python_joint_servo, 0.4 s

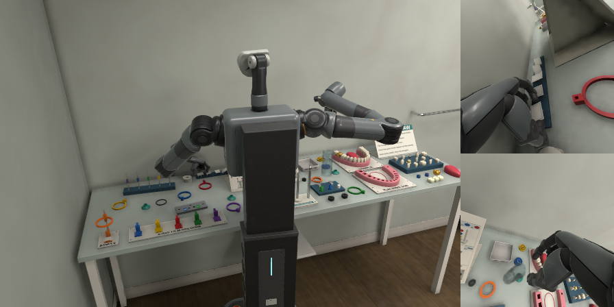R joints -41 76 47 140 65 -75 49, 419 -431 1182, 0 1 -100, 95 -32 0, 17, tips 17 23 124, 26 69 125, 6 44 75, -13 40 67. L joints 22 41 -24 82 76 -62 -51, 586 256 864, 0 -3 -100, -48 87 -3, 24, tips 17 -18 108, 26 -74 109, 6 -44 75, -13 -40 67. Torso joints 768. Base. Camera -1190 234 1754, 91 -8 -40, -11 -99 -4
right.servo_j([-0.717, 1.322, 0.827, 2.438, 1.126, -1.312, 0.858])
right.gripper.move(0.017)
right.move_thumb(0.017, 0.023, 0.124)
right.move_index(0.026, 0.069, 0.125)
right.move_middle(0.006, 0.044, 0.075)
right.move_ring(-0.013, 0.040, 0.067)
left.servo_j([0.382, 0.721, -0.416, 1.426, 1.322, -1.078, -0.885])
left.gripper.move(0.024)
left.move_thumb(0.017, -0.018, 0.108)
left.move_index(0.026, -0.074, 0.109)
left.move_middle(0.006, -0.044, 0.075)
left.move_ring(-0.013, -0.040, 0.067)
torso.move(0.768)
base.move(0.000, 0.000, 0.000)

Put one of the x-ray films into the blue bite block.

right.gripper.move(0.016)
right.move_index(0.026, 0.068, 0.125)
right.move_ring(-0.013, 0.040, 0.066)
left.servo_j([0.381, 0.721, -0.416, 1.427, 1.321, -1.077, -0.884])
left.gripper.move(0.020)
left.move_thumb(0.017, -0.023, 0.108)
left.move_index(0.026, -0.069, 0.109)
